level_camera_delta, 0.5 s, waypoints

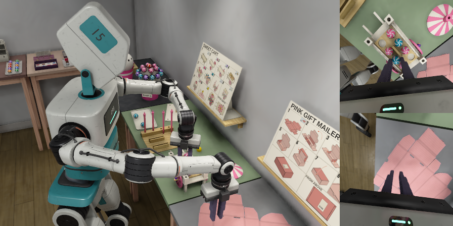R 185 947 811, 0 100 0, 93 0 36, 20. L 77 953 1110, 1 100 0, 98 -1 -22, 30. Base. Camera 1054, 0 52 85, 100 -1 0

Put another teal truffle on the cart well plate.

R500499500 L499507499499500501499 B500500500
